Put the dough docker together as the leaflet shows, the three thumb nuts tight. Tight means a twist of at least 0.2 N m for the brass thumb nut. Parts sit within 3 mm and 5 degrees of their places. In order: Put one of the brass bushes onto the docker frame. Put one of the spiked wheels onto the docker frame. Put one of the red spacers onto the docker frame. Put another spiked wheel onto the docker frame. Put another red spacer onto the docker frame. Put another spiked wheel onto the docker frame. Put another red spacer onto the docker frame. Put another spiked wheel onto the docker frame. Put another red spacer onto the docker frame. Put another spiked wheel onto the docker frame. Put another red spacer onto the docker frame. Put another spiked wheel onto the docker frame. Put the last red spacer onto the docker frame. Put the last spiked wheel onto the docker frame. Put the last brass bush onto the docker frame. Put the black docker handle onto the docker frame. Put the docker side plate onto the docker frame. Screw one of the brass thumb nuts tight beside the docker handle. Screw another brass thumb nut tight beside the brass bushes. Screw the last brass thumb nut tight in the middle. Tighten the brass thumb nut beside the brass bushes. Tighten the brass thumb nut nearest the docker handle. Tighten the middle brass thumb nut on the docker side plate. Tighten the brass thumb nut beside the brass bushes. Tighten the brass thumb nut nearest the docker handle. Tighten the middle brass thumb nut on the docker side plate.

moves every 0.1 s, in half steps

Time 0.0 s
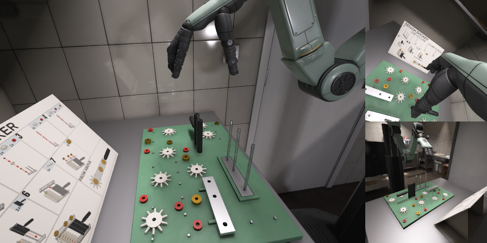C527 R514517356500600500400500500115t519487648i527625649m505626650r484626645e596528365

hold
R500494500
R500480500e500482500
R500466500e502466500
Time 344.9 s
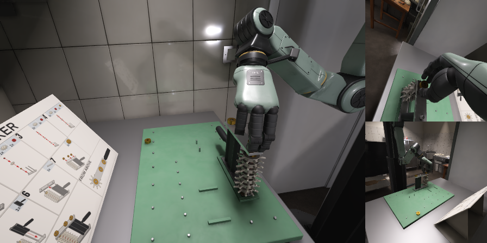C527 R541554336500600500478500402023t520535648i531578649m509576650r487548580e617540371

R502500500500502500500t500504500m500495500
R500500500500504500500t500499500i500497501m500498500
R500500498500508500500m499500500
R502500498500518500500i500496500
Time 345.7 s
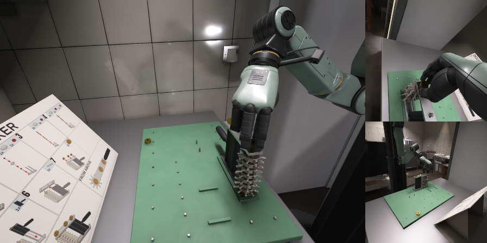C527 R541555336501600500440500420019t519535648i531572650m508575650r487548579e627542371

R500500502500564502500t501513497i499495498m500493498r500500496
R500500502500564500500m500493497
R500500500502564500500i499494498r500500497
R500500500502564502500m500492497r500500497
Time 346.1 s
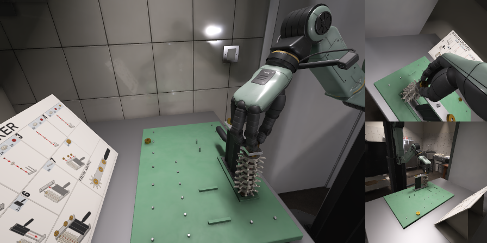C527 R541555336500600500409501458017t520537648i531572650m508575650r487549575e637542371

R502500500500562502500r500500497
R502500502500562500500r500501497
R500500502500564500500r500501497
R500500500500564500500
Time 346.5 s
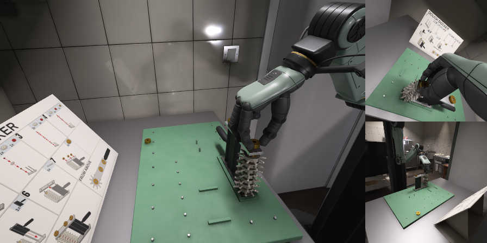C527 R542555336500600500400500505017t520537648i531572649m508574650r487549571e638542372

R500500500500564500500r500501497
R498500500502564500500
R500500500502562500500
R500500500500550500500t501511497r500502499
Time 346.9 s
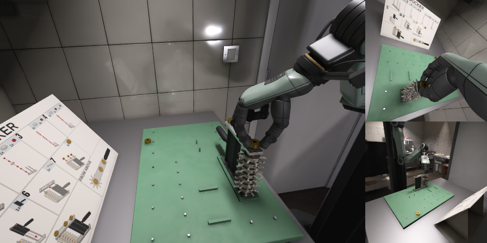C527 R542555336499600500411499545017t519537648i531571649m508574650r487550568e632542367

R500498500500536500500
R500498502500518498500
R500500500500506498500t501507498i499497499m500495498r500500499
hold
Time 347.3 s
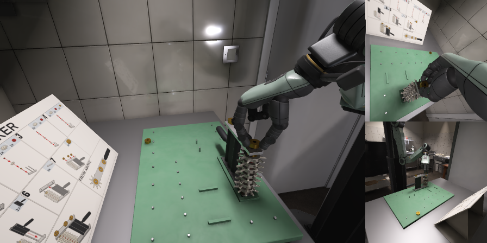C527 R541555336500600500420500560017t519536648i531571649m508575650r487552567e629542364

hold
Rt501506499i500498500m499496499
R500500500500498500500t500502500i500499500m500499500
Rt500499500i500500499m500501500
R502500500500498500500i500501500
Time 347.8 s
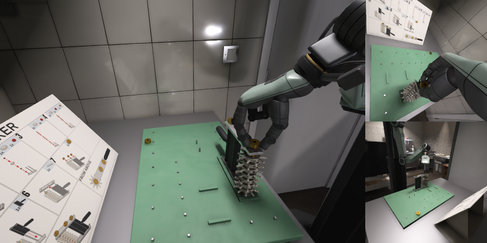C527 R541555336500600500420500559019t519535649i531572650m508575650r487552567e629542364

R502500500500496500500t500499500i500501500m500501500
R500500500500492500500t500499500i500501500m500501500
R500500502500480500500t500497500i500503500m500503500
R500498502500468500500t500498500
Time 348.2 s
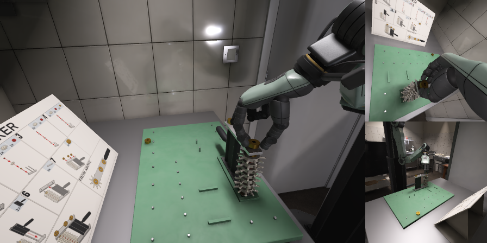C527 R541555336500600500415500552023t519534648i531575650m508577650r487552567e630542366

R500498500500450500500t500499500i499502500
R502500500500434500500i499502500m500501500r500499502
R502500502498428500500i500503500r500498506
R500500502498428502500i500502500
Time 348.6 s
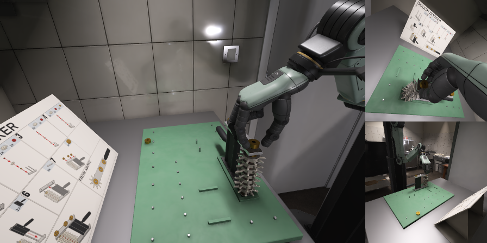C527 R542555336501600500400501510027t519533648i531578650m508579650r487551569e637542371

R500500500498428502500r500499505
R500500500500428500500r500499505
R498500500500430500500r500499505
R498500500498428500500r500499504
